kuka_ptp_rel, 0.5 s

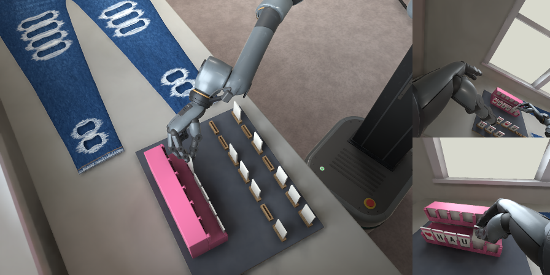R joints 19 50 -29 83 36 -25 67, 698 -335 136, 36 50 -78, 89 -44 14, 0, tips 16 39 123, 24 53 125, 6 54 124, -14 42 56. L joints 4 66 2 121 -101 39 -114, 528 152 398, 23 -85 -47, -96 -26 0, 96, tips 17 13 122, 29 -106 124, 6 -107 125, -18 -107 121. Torso joints 689. Camera 950 14 946, -34 -37 -86, -69 72 -4

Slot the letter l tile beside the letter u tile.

R: PTP_REL {A1 1.09, A2 -0.55, A3 -0.83, A4 -1.53, A5 -0.52, A6 -0.61, A7 -0.61}
